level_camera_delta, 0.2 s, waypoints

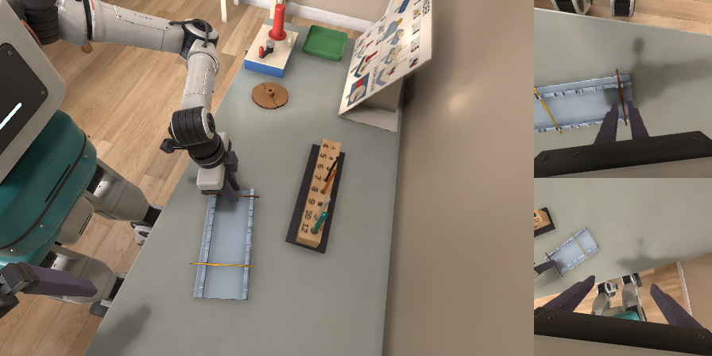R -266 424 5, 6 99 8, -67 10 -73, 128. L -43 640 315, 24 97 -1, 4 0 100, 22. Base. Camera 678, 6 87 49, 100 -7 0

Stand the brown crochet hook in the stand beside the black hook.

R501500501500499500500 L500513500499499500478 B500500500
